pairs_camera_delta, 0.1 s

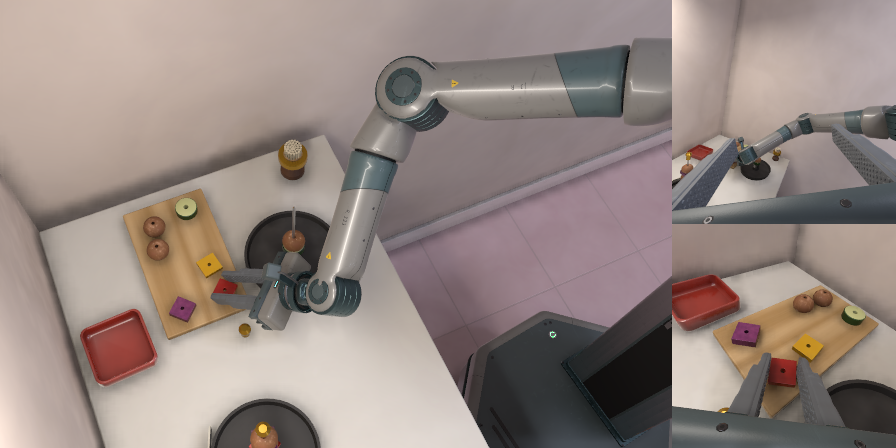R -202 116 1334, -77 2 64, 35 -82 45, 36. L 373 241 759, -61 -69 39, 74 -67 -3, 128. Camera 1285, 6 -46 -89

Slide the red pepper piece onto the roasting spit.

R: position x=+0 y=+1 z=+2 rotation rx=+0.0 ry=+0.1 rz=+0.0 grip=-4 | L: position x=+0 y=+0 z=+0
